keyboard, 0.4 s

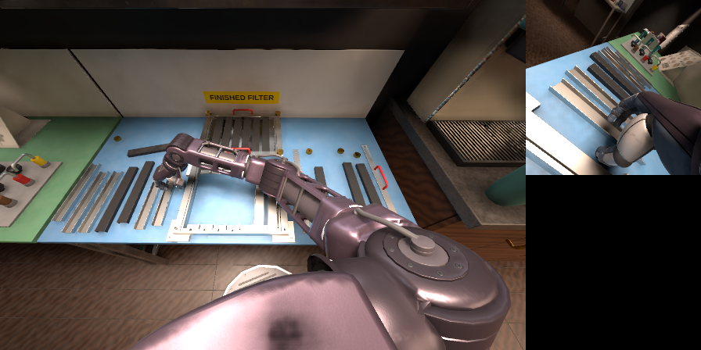R -307 519 302, 0 100 0, -100 0 0, 36, tips 13 14 104, 20 63 105, 5 64 105, -8 34 55, -18 33 50. Base. Head -20 56. Camera 575, 0 83 56, 100 0 0

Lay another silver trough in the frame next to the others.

> a33 f7 w1
